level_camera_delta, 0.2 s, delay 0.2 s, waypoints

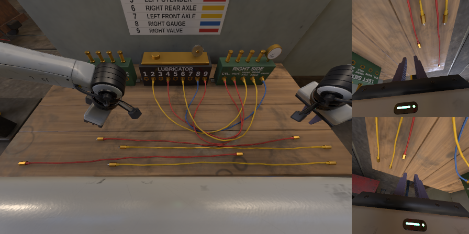R 509 402 255, 56 81 17, -31 2 95, 24. L -282 402 249, -54 83 15, -22 3 -98, 24. Base. Head 0 57. Camera 519, 0 84 54, 100 0 0

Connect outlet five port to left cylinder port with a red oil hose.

R508509477501515501500 L471509474497483502500 B500500500 E500500
